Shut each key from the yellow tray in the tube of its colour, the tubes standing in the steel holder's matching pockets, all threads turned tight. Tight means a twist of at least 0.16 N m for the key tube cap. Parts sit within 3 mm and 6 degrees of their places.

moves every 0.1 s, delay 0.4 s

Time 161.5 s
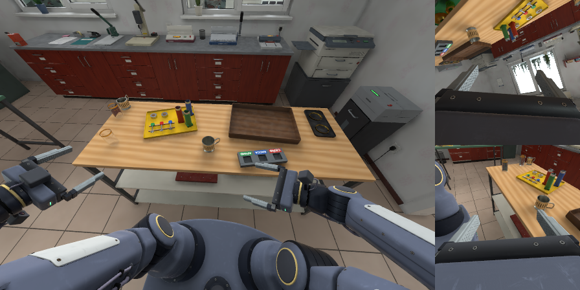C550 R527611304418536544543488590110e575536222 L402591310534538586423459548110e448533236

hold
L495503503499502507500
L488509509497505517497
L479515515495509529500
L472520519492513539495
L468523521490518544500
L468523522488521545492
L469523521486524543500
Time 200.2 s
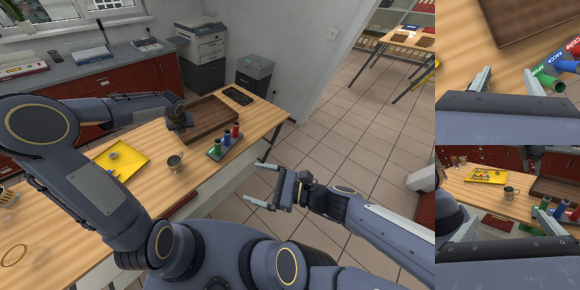C550 R527611304418536544543488590110e575536222 L458627374500594534598494519062e426540293

L437506481493489494500
L437508480492489493497
L438509480490489492500
L439510480488490491497
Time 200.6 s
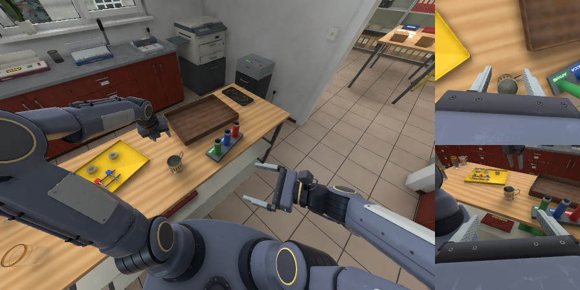C550 R527611304418536544543488590110e575536222 L431629367500595530594490533056e422537280

L439512479487490491500e478516519
L440513479486490490497
L442514479485489490500
L445516480485489491500
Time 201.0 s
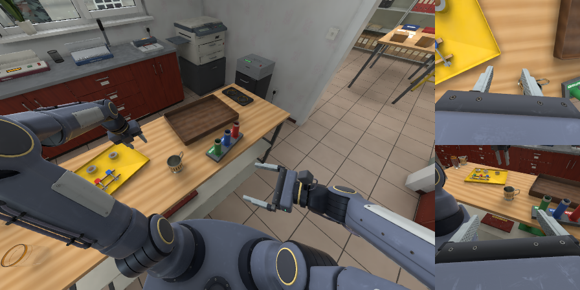C550 R527611304418536544543488590110e575536222 L405632359507598518586485549050e419538279

L446520480484489492500
L450525482484489493496
L458532485485489494500
L469538488487489496500
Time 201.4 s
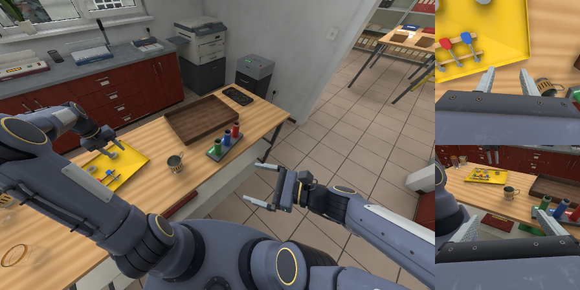C550 R527611304418536544543488590110e576536222 L380638350520598500575485565047e409547288

L483538492490491498500
L494532497493493500500
L500518499
hold
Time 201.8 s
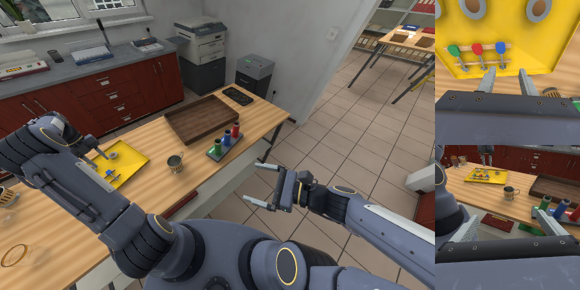C550 R527611304418536544543488590110e576536222 L361649344531593483562493578043e396565300

L501499499
hold
hold
hold
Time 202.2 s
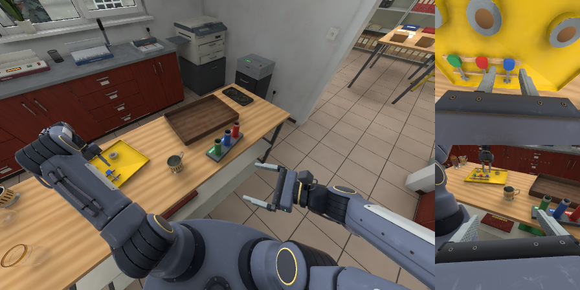C550 R527611304418536544543488590110e576536222 L358661342534591477556500583043e391577306

L501498499
L502498499
hold
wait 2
L501506500
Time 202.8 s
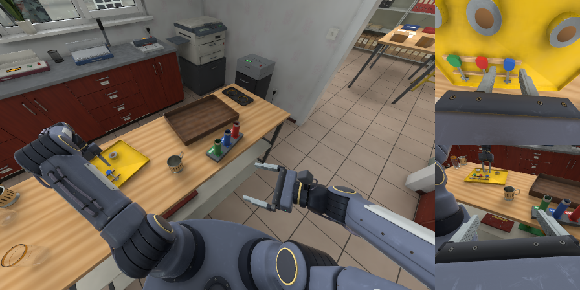C550 R527611304418536544543488590110e576536222 L358661342534591478556500583043e391577306

L501513501
L500516500499499500500
L500514499
L501508499
hold
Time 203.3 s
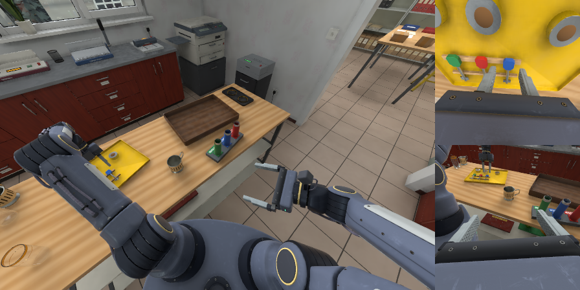C550 R527611304418536544543488590110e576536222 L358661343533592478556500583043e391577306

hold
hold
L500499499501500500460
L500499499500500500460
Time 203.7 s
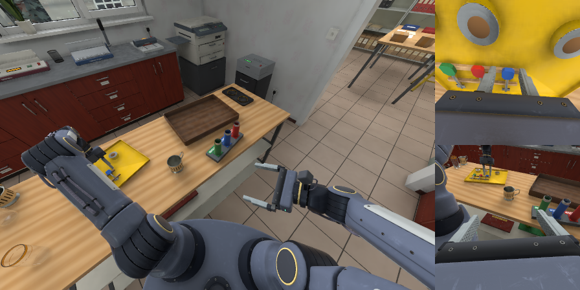C550 R527611304418536544543488590110e576536222 L358667343534591477555500583043e391581307

L501499499500500500460
L501499500
L501499500500500500461
hold
L501499499
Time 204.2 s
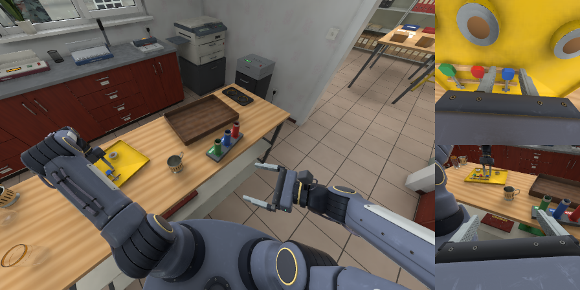C550 R527611304418536544543488590110e576536222 L358667343534591477555500583043e390580307

hold
L500491499501500501500
L500477499502500503500
L500459500505501506500
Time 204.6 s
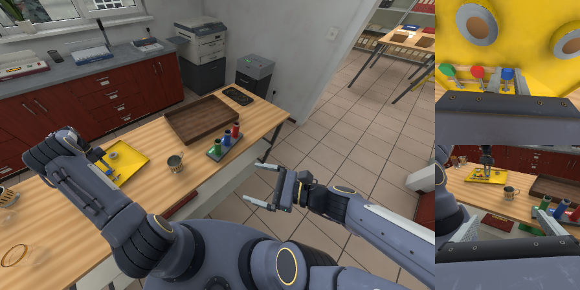C550 R527611304418536544543488590110e576536222 L358667343534591477555500583023e390581308

L500445501508501510500
L506441504510501513500
L520442508511501514500
L535450511510501513500
